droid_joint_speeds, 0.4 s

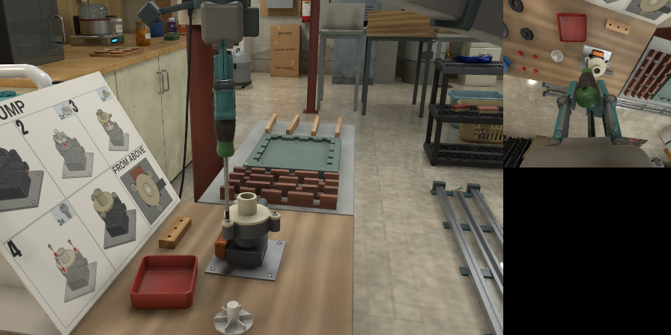R joints -28 105 239 239 0 -105 -169, 849 422 263, 0 0 -100, 28 -96 0, 32. Torso joints 514. Base. Camera 678 1035 407, 20 -92 -35, -98 -21 0

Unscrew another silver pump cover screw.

[0.00, 0.00, 0.001, 0.001, 0.00, 0.00, 2.11, 1.00, 0.000, 0.000, 0.000, 0.000]
